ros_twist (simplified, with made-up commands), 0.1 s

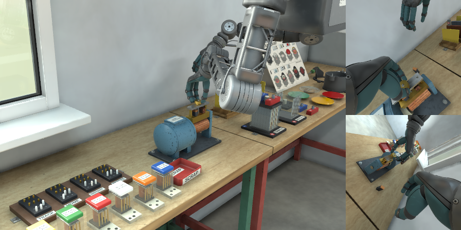R 539 -113 245, 39 11 -92, -17 98 4, 46, tips 15 16 124, 21 77 125, 4 77 125, -12 78 122. L 402 75 192, -1 -2 -100, -98 18 1, 21, tips 16 -30 124, 21 -65 125, 4 -68 125, -12 -62 122. Base. Camera -537 1266 707, 63 -69 -36, -74 -68 2

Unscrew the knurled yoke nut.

right_twist: {linear: {x: 0.000, y: 0.000, z: 0.000}, angular: {x: 0.00, y: 0.00, z: 0.00}}
right_gripper: {position: 0.046}
right_thumb: {thumb_x: 0.000, thumb_y: 0.000, thumb_z: 0.000}
right_index: {index_x: 0.000, index_y: 0.000, index_z: 0.000}
right_middle: {middle_x: 0.000, middle_y: 0.000, middle_z: 0.000}
right_ring: {ring_x: 0.000, ring_y: 0.000, ring_z: 0.000}
left_twist: {linear: {x: 0.002, y: -0.004, z: -0.004}, angular: {x: 0.02, y: 0.02, z: 2.09}}
left_gripper: {position: 0.006}
left_thumb: {thumb_x: -0.007, thumb_y: 0.009, thumb_z: -0.003}
left_index: {index_x: 0.000, index_y: 0.000, index_z: 0.000}
left_middle: {middle_x: -0.009, middle_y: -0.010, middle_z: -0.003}
left_ring: {ring_x: 0.000, ring_y: 0.000, ring_z: 0.000}
cmd_vel: {linear: {x: 0.000, y: 0.000}, angular: {z: 0.00}}
